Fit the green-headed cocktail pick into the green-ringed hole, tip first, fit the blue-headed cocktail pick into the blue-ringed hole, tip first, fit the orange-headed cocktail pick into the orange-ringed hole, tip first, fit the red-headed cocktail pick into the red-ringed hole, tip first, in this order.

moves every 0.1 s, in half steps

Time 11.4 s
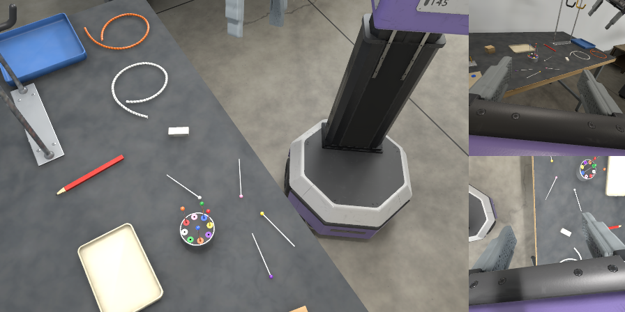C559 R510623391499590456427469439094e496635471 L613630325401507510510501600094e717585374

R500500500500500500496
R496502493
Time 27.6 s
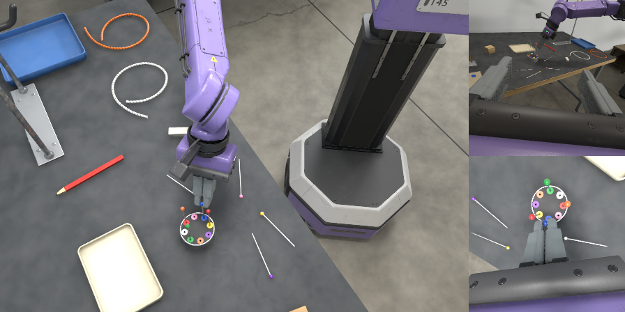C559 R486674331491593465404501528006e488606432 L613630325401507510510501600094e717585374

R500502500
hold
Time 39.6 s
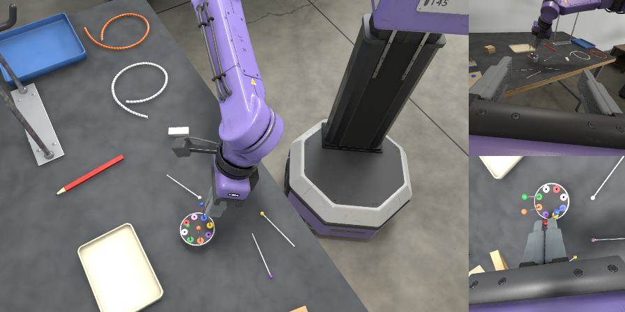C559 R490670325471594480491518598006e493598416 L613630324401507510510501600094e717585374

R489452500
R476466501
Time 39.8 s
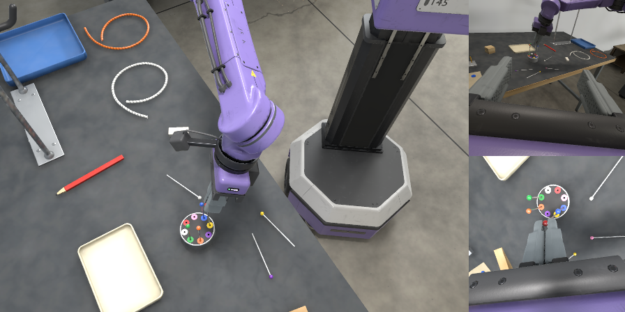C559 R490666325471594480491518598006e493597417 L613630325401507510510501600094e717585374

R456482501
R441494505
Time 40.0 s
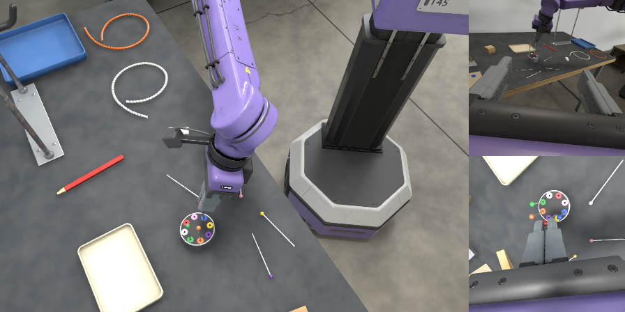C559 R487664325471594480491518598006e493597418 L613630325401507510510501600094e717585374

R441500508
R450504509
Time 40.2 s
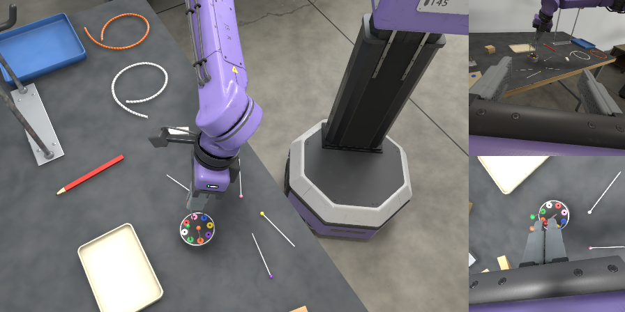C559 R482665326472594481491518598006e492598419 L613630324401507510510501600094e717585374

R469508508
R484512504
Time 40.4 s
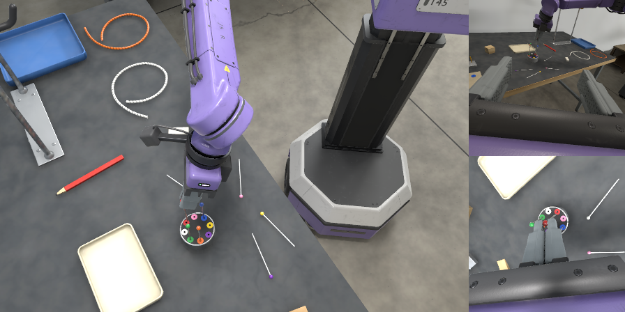C559 R479665327472594480491518598006e492598420 L613630325401507510510501600094e717585374

hold
hold
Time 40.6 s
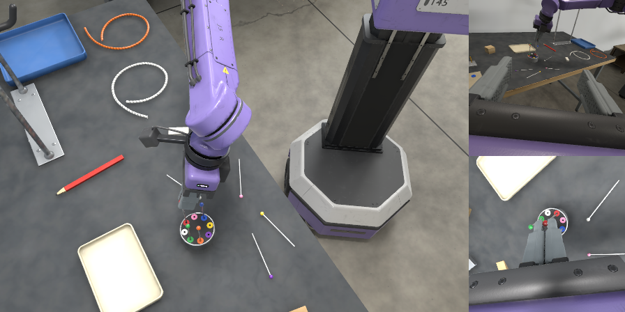C559 R479666327471594480491518598006e492599420 L613630325401507510510501600094e717585374

R500502500
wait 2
R500502500
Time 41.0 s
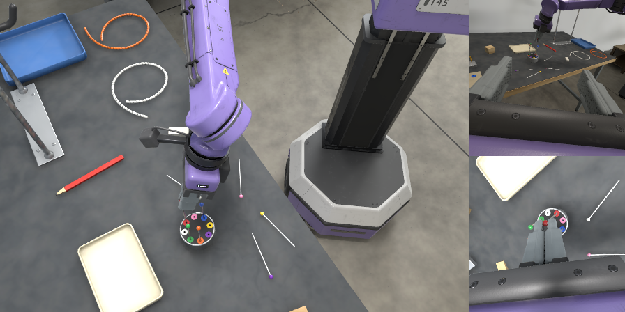C559 R479666327471594480491518598006e492599420 L613630325401507510510501600094e717585374

R499504501
R499508501
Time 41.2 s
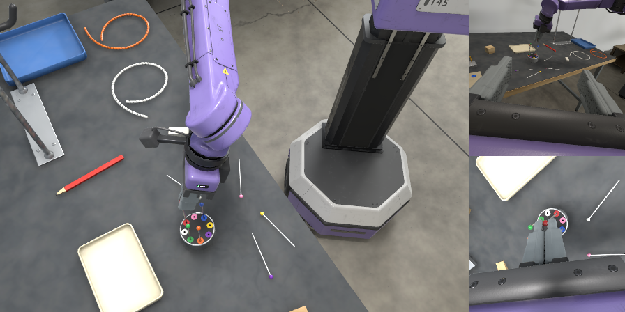C559 R479666327471594480491518598006e492599420 L613630325401507510510501600094e717585374

R499510501
R500512500
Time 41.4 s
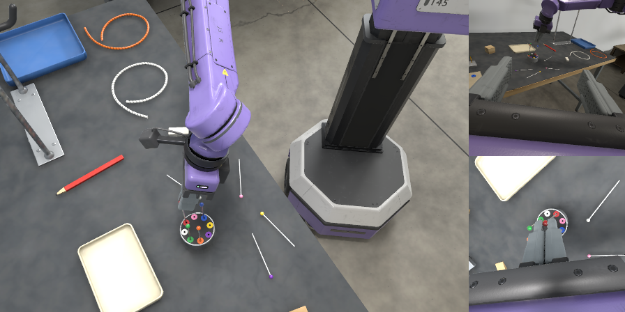C559 R478667327471594480491518598006e492599420 L613630325401507510510501600094e717585374

R500514500
R501514499
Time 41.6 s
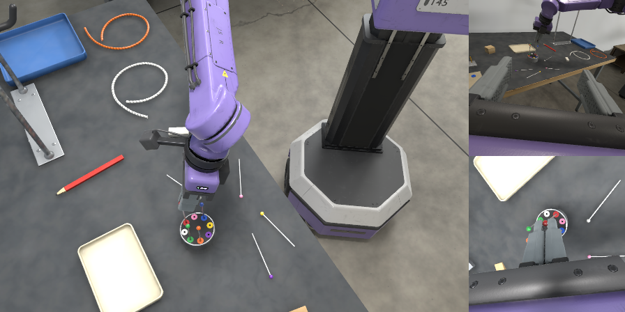C559 R478668327471594480491518598006e492599419 L613630325401507510510501600094e717585374

R500514500
R500514500
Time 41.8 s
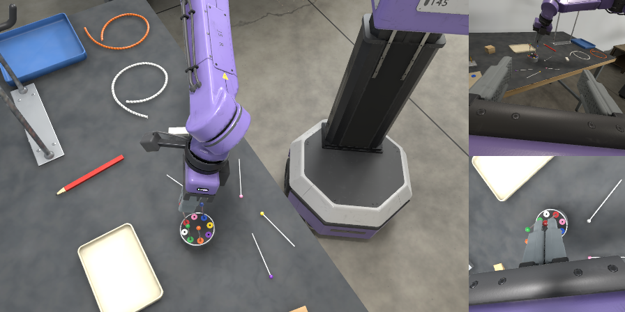C559 R478669327471594480491518598006e492600419 L613630325401507510510501600094e717585374

R500516500
R500516500
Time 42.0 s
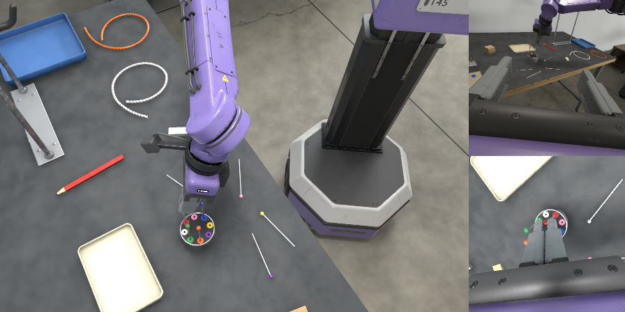C559 R478671327471594480491518598006e492600419 L613630325401507510510501600094e717585374

R500514500
R500514500
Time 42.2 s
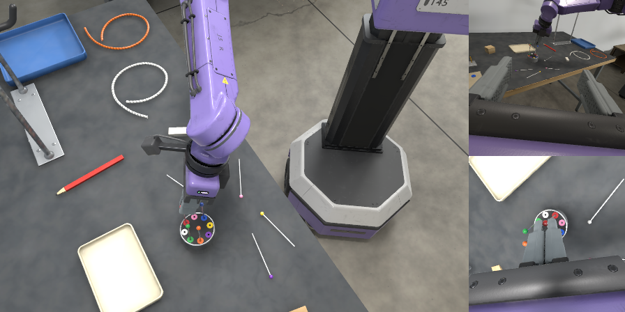C559 R478672326471594480491518598006e492600419 L613630325401507510510501600094e717585374

R501514501
R501514501
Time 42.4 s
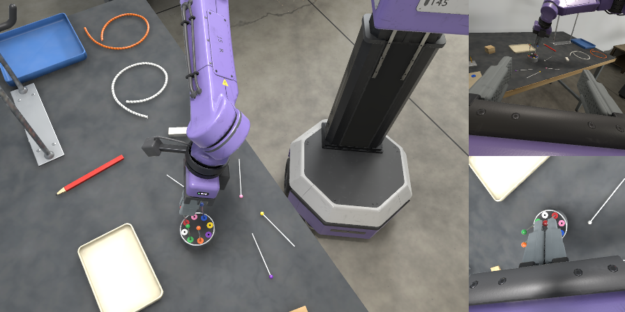C559 R478673327471594480491518598006e492600419 L613630325401507510510501600094e717585374

hold
R500504500
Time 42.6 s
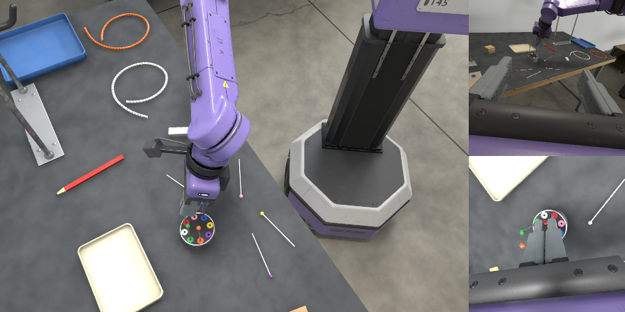C559 R479674327471594480491518598006e492601418 L613630325401507510510501600094e717585374

hold
hold
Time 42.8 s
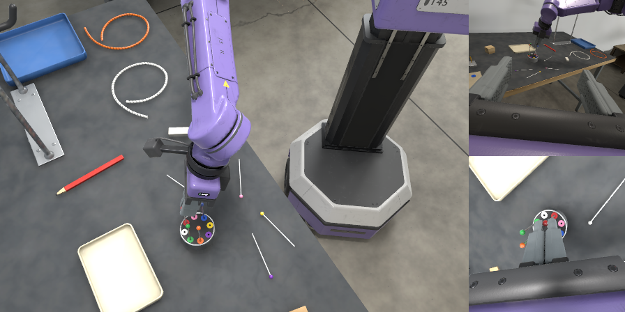C559 R479674327471594480491518598006e492601418 L613630325401507510510501600094e717585374

R500502500500500500510
hold
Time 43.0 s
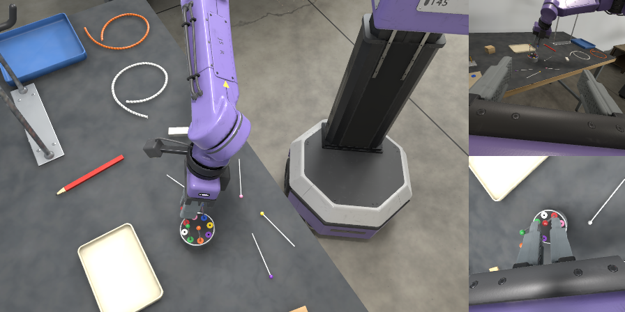C559 R479674327471594480491518598016e492601418 L613630325401507510510501600094e717585374

hold
hold
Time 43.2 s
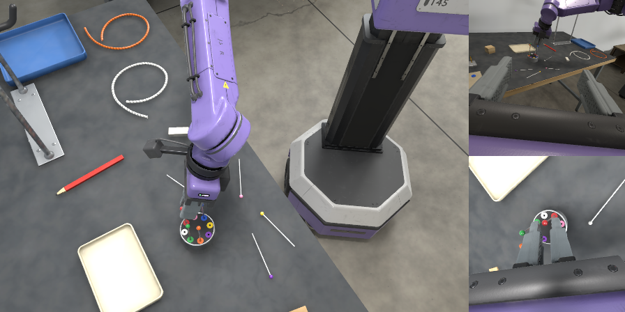C559 R478674327471594480491518598016e492601418 L613630324401507510510501600094e717585374

hold
R503488503
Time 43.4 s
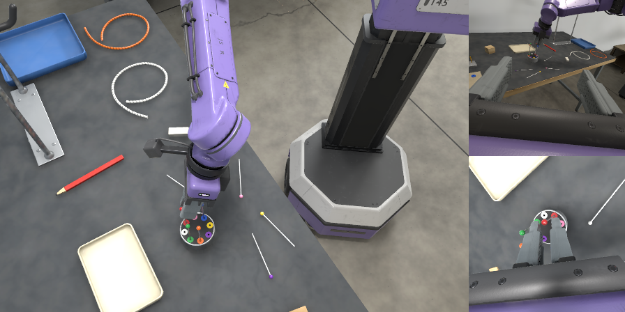C559 R479674327471594480491518598016e492601418 L613630325401507510510501600094e717585374

R508476506
R515452510
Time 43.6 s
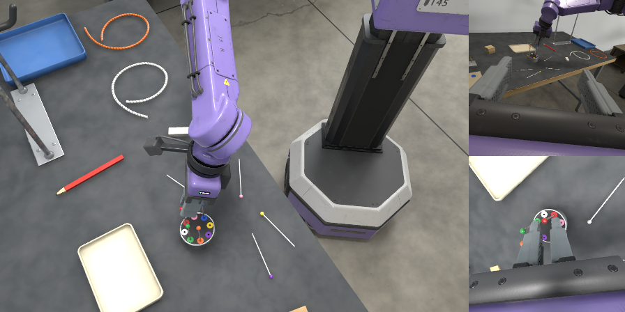C559 R479672327471594480491518598016e492600419 L613630324401507510510501600094e717585374

R522430514500500500531
R530406519
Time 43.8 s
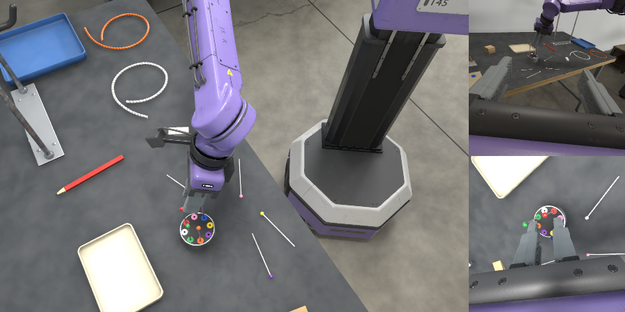C559 R481667328471594480491518598037e491599421 L613630324401507510510501600094e717585374

R534390523500500500540
R535384524501500499533
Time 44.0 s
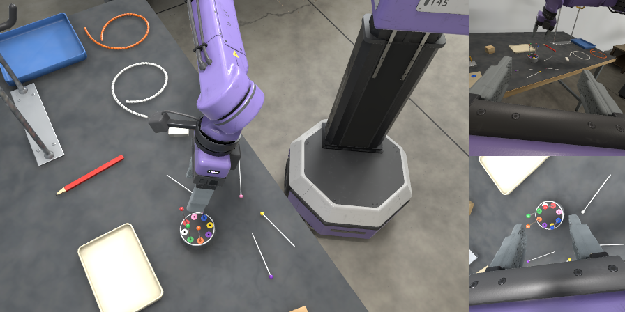C559 R483658330471594480491518598076e491598423 L613630325401507510510501600094e717585374

R534390523501500499533
R528410520
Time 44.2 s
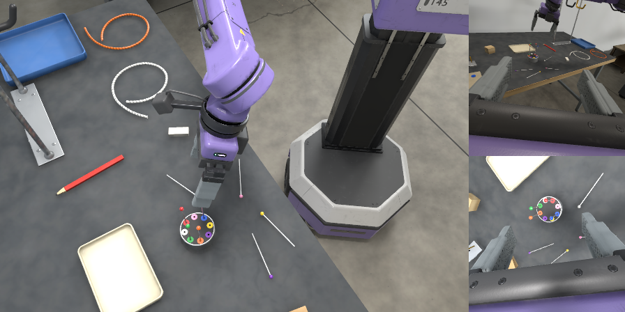C559 R486649332471594480491518598094e491596426 L613630325401507510510501600094e717585374

R522432514
R514458509
